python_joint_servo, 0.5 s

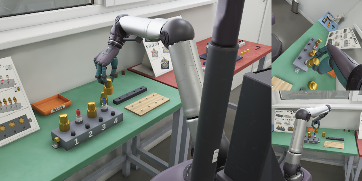R joints -2 33 -4 64 37 97 -110, 547 98 170, 0 0 -100, -32 95 0, 22, tips 15 28 124, 24 64 126, 6 64 125, -10 43 56, -22 42 51. Torso joints 469. Base. Camera -397 541 644, 77 -47 -44, -51 -86 2
arm.servo_j([-0.027, 0.571, -0.064, 1.115, 0.637, 1.692, -1.928])
arm.gripper.move(0.022)
arm.move_thumb(0.015, 0.028, 0.124)
arm.move_index(0.024, 0.064, 0.126)
arm.move_middle(0.006, 0.064, 0.125)
arm.move_ring(-0.010, 0.043, 0.056)
arm.move_little(-0.022, 0.042, 0.051)
torso.move(0.469)
base.move(0.000, 0.000, 0.000)

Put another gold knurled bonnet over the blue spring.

arm.servo_j([-0.058, 0.572, -0.047, 1.140, 0.637, 1.653, -1.916])
arm.gripper.move(0.007)
arm.move_thumb(0.017, 0.046, 0.119)
arm.move_index(0.022, 0.053, 0.123)
arm.move_middle(0.006, 0.057, 0.122)
arm.move_ring(-0.010, 0.044, 0.055)
arm.move_little(-0.021, 0.042, 0.051)
